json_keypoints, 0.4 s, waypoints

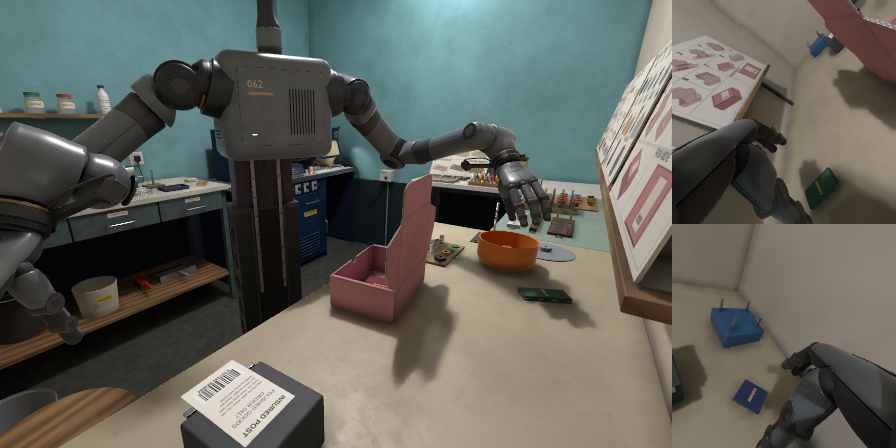R 530 -441 976, 7 9 -99, 80 -60 0, 96, tips 17 -11 123, 29 102 125, 6 105 124, -18 105 121. L 492 435 994, 33 9 -94, -74 64 -19, 95, tips 17 9 123, 29 -102 125, 6 -103 125, -18 -103 122. Base. Camera 909 -292 1204, -83 47 -30, 49 87 -1
{"right": {"points": [521.2, -451.9, 1094.9, 483.0, -406.0, 975.7, 576.2, -475.2, 975.7], "thumb": [16.6, -10.9, 122.5], "index": [28.7, 102.3, 124.7], "middle": [5.6, 104.8, 124.4], "ring": [-17.8, 104.7, 121.2]}, "left": {"points": [453.2, 423.8, 1106.9, 449.5, 471.7, 982.7, 535.1, 397.8, 1005.1], "thumb": [17.1, 9.1, 122.9], "index": [28.7, -102.4, 124.6], "middle": [5.6, -102.9, 124.8], "ring": [-17.6, -102.6, 121.6]}, "base": [0.0, 0.0, 0.000]}

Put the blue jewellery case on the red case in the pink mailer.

{"right": {"points": [523.0, -452.5, 1092.4, 484.6, -407.4, 973.0, 578.0, -476.2, 973.3], "thumb": [16.7, -10.9, 122.6], "index": [28.9, 104.0, 124.1], "middle": [5.6, 105.0, 124.4], "ring": [-17.5, 104.5, 121.1]}, "left": {"points": [455.2, 423.3, 1105.6, 451.1, 471.5, 981.5, 537.2, 397.1, 1003.8], "thumb": [16.3, 9.1, 122.9], "index": [28.2, -102.4, 124.6], "middle": [5.6, -103.5, 124.9], "ring": [-17.2, -102.7, 121.6]}, "base": [-0.2, 0.0, -0.004]}
